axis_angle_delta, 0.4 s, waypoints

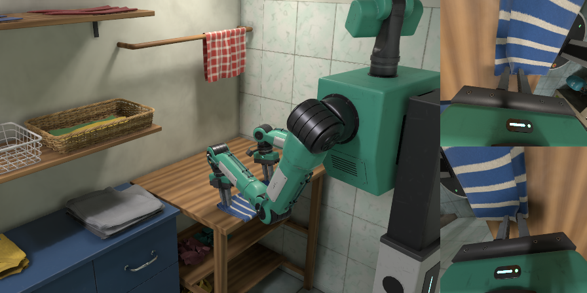R 633 -163 37, -20 -3 -98, 97 14 -20, 18. L 587 119 34, -20 -4 -98, -97 -15 21, 18. Base. Camera -576 1069 894, 73 -57 -38, -62 -78 0

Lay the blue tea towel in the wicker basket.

right position: 0.0 0.1 0.1
left position: 0.1 -0.1 0.1
